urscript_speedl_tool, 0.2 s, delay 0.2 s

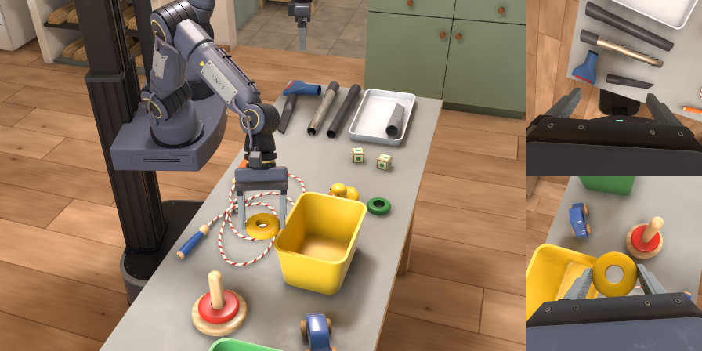R -43 852 992, -1 85 -52, -100 0 2, 74. L 87 770 1771, 0 100 0, -9 0 -100, 110. Base. Camera 1778, -3 59 81, 100 5 0

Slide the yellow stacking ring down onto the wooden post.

speedl(in_tool([0.141, 0.156, 0.096, -0.03, 0.03, 0.09]), a=5) # right
rq_move(104) # right
speedl(in_tool([0.000, 0.002, 0.000, 0.00, 0.00, 0.00]), a=5) # left
rq_move(0) # left
set_base([0.000, 0.000, 0.00])
